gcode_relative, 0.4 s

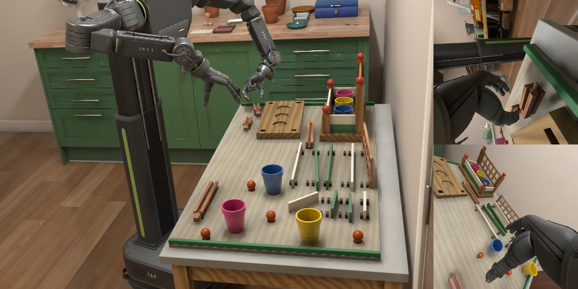R 481 -279 320, 0 0 -100, 77 64 0, 81, tips 13 -10 103, 18 89 104, 3 90 105, -11 90 102, -24 88 86. L 260 339 76, 39 -63 -67, 85 53 0, 43, tips 13 -12 104, 20 -67 105, 5 -67 105, -8 -33 55, -18 -33 50. Base. Camera 1327 -1600 910, -50 75 -43, 85 51 -10

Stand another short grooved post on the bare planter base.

T2 G91 G1 X1.0 Y2.6 Z-23.6 A0.0 B0.0 C0.0 S43.1
